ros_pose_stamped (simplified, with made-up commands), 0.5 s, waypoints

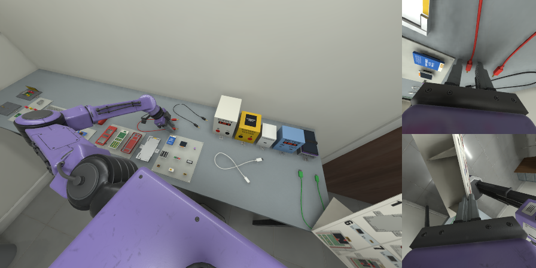R 376 -595 283, -47 17 -87, -81 30 50, 2. L 417 435 18, 21 -31 -93, 83 56 0, 32. Base. Head 32 56. Camera 111 37 652, 47 30 -83, 53 -85 0
right_pose: {position: {x: 0.3757, y: -0.5947, z: 0.2830}, orientation: {x: 0.553, y: -0.792, z: -0.210, w: 0.149}}
right_gripper: {position: 0.0025}
left_pose: {position: {x: 0.4170, y: 0.4348, z: 0.0177}, orientation: {x: 0.460, y: 0.867, z: -0.091, w: 0.168}}
left_gripper: {position: 0.0321}
base: {forward: 0.0000, left: 0.0000, turn_left: 0.000}
head: {pan: 0.561, tilt: 0.978}

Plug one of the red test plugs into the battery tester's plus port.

right_pose: {position: {x: 0.3754, y: -0.5943, z: 0.2837}, orientation: {x: 0.553, y: -0.791, z: -0.213, w: 0.150}}
right_gripper: {position: 0.0000}
left_pose: {position: {x: 0.4164, y: 0.4355, z: 0.0175}, orientation: {x: 0.459, y: 0.868, z: -0.091, w: 0.168}}
left_gripper: {position: 0.0001}
